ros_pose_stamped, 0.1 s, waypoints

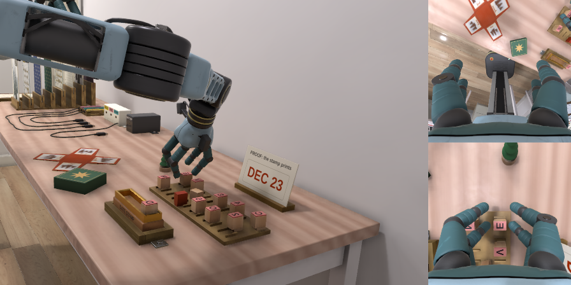R 576 -270 51, 18 40 -90, 91 -41 0, 32, tips 19 -24 131, 19 24 131, -19 24 131, -19 -24 131. L 451 10 328, 0 0 -100, 0 -100 0, 112, tips 19 66 131, 19 -66 131, -19 -66 131, -19 66 131. Camera -208 -823 348, 83 50 -24, 53 -85 6
right_pose: {position: {x: 0.5765, y: -0.2701, z: 0.0509}, orientation: {x: -0.817, y: -0.530, z: -0.190, w: 0.124}}
right_gripper: {position: 0.0321}
right_thumb: {thumb_x: 0.0186, thumb_y: -0.0243, thumb_z: 0.1308}
right_index: {index_x: 0.0186, index_y: 0.0240, index_z: 0.1310}
right_middle: {middle_x: -0.0186, middle_y: 0.0237, middle_z: 0.1313}
right_ring: {ring_x: -0.0186, ring_y: -0.0239, ring_z: 0.1311}
left_pose: {position: {x: 0.4511, y: 0.0105, z: 0.3281}, orientation: {x: -1.000, y: 0.000, z: 0.001, w: 0.001}}
left_gripper: {position: 0.1117}
left_thumb: {thumb_x: 0.0186, thumb_y: 0.0661, thumb_z: 0.1310}
left_index: {index_x: 0.0186, index_y: -0.0661, index_z: 0.1310}
left_middle: {middle_x: -0.0186, middle_y: -0.0661, middle_z: 0.1310}
left_ring: {ring_x: -0.0186, ring_y: 0.0661, ring_z: 0.1310}

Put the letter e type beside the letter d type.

right_pose: {position: {x: 0.5772, y: -0.2700, z: 0.0446}, orientation: {x: -0.820, y: -0.527, z: -0.189, w: 0.122}}
right_gripper: {position: 0.0215}
right_thumb: {thumb_x: 0.0186, thumb_y: -0.0203, thumb_z: 0.1309}
right_index: {index_x: 0.0186, index_y: 0.0176, index_z: 0.1305}
right_middle: {middle_x: -0.0186, middle_y: 0.0169, middle_z: 0.1308}
right_ring: {ring_x: -0.0186, ring_y: -0.0171, ring_z: 0.1307}
left_pose: {position: {x: 0.4510, y: 0.0105, z: 0.3281}, orientation: {x: -1.000, y: 0.000, z: 0.000, w: 0.001}}
